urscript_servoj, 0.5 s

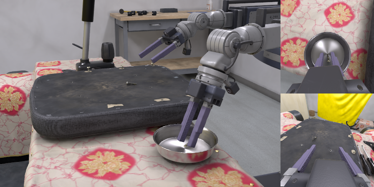R joints -12 21 25 0 -28 -1, 693 -34 137, 86 18 -47, 21 -98 0, 80. L joints 19 110 110 0 -64 0, 733 408 34, 41 14 -90, 33 -94 0, 24. Torso joints 620. Camera 1019 1029 378, -25 -91 -32, -96 27 -1
servoj([-0.2060, 0.021, 0.025, 0.0085, -0.4874, -0.0094]) # right
rq_move(0) # right
servoj([0.3345, 0.110, 0.110, -0.0008, -1.1218, -0.0012]) # left
rq_move(178) # left
set_torso([0.620])

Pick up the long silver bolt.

servoj([-0.2069, 0.020, 0.025, 0.0055, -0.4874, -0.0065]) # right
set_torso([0.632])
